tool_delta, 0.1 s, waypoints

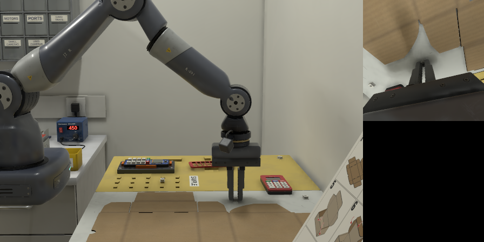R 125 378 1173, 1 100 0, -100 1 6, 9. Base. Camera 393, 0 17 99, 100 1 0

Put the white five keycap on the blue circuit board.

R491510480500500501497 B500500500
